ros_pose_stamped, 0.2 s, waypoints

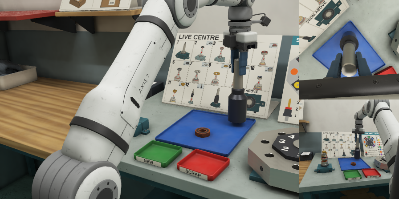R 728 -2 189, -1 0 -100, -53 -85 0, 28. Base. Camera -218 -379 446, 75 58 -32, 60 -80 -6
pose: {position: {x: 0.7280, y: -0.0021, z: 0.1892}, orientation: {x: 0.961, y: -0.277, z: -0.003, w: 0.001}}
gripper: {position: 0.0283}
base: {forward: 0.0000, left: 0.0000, turn_left: 0.000}

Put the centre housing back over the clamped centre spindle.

pose: {position: {x: 0.6712, y: 0.0800, z: 0.2596}, orientation: {x: 0.999, y: -0.050, z: 0.001, w: 0.001}}
gripper: {position: 0.0010}
base: {forward: -0.0008, left: 0.0000, turn_left: 0.000}
